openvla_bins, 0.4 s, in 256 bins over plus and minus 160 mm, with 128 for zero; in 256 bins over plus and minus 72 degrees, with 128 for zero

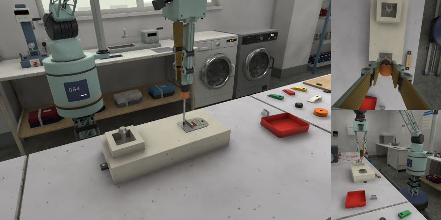R 56 -109 680, 5 89 45, -36 -41 84, 31. Camera 461, -5 -89 -45

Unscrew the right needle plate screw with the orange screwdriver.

127 128 129 125 72 100 2
